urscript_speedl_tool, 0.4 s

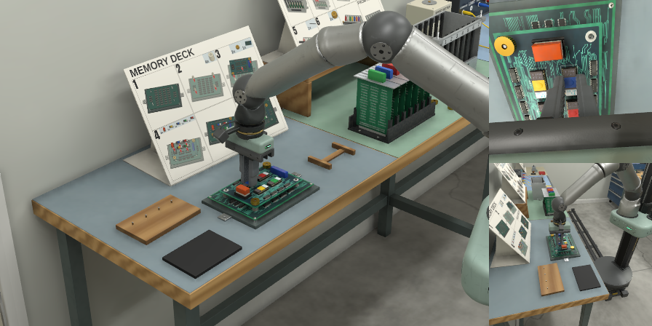R -7 954 1649, -2 100 0, -73 -2 68, 13. Base. Camera 1004, -1 48 88, 100 2 0

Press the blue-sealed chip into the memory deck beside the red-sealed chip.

speedl(in_tool([0.001, -0.003, 0.013, 0.04, -0.03, 0.00]), a=5)
rq_move(254)
set_base([0.000, 0.000, 0.000])
